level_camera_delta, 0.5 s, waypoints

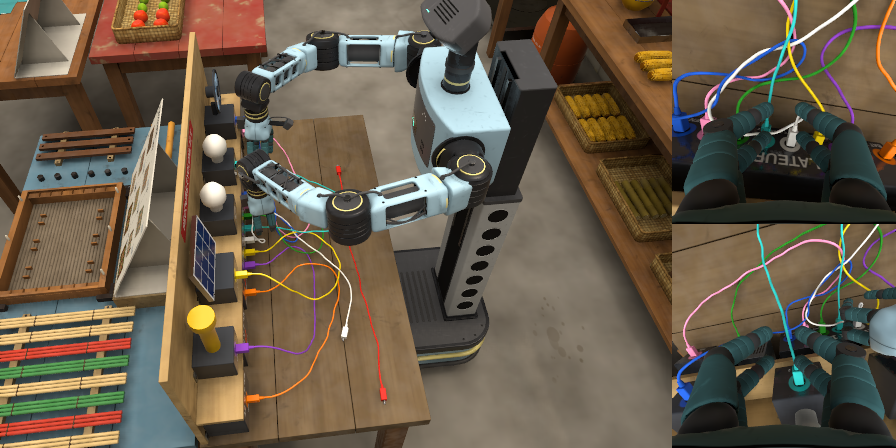R -203 1031 1048, -1 100 0, -8 0 -100, 22, tips 19 -19 131, 19 19 131, -19 19 131, -19 -19 131. L -199 1148 899, -1 100 0, 27 0 -96, 21, tips 19 19 131, 19 -19 131, -19 -22 131, -19 22 131. Base. Camera 1229, 0 79 62, 100 0 0

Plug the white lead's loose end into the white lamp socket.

R590535545500562499499t500500500i500500500m500500500r500500500 L593449384501447499500t500500500i500500500m500502500r500498500 B500500500
